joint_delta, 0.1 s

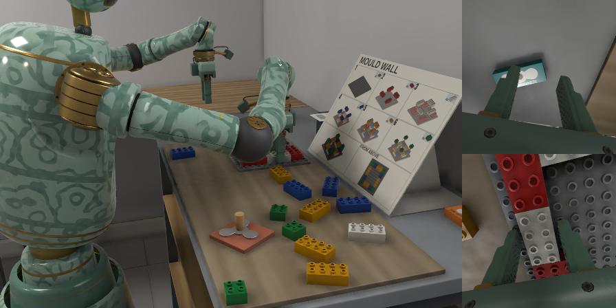R joints 85 21 -63 88 120 -137 -62, 572 -105 34, 1 -1 -100, 13 99 -1, 42. L joints 93 55 -63 109 140 -136 -85, 509 283 111, 0 -1 -100, -14 -99 1, 41. Torso joints 187. Base. Camera 63 -1149 459, 32 88 -34, 93 -35 -3

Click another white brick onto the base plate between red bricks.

R501499499498502499500503 B500500500
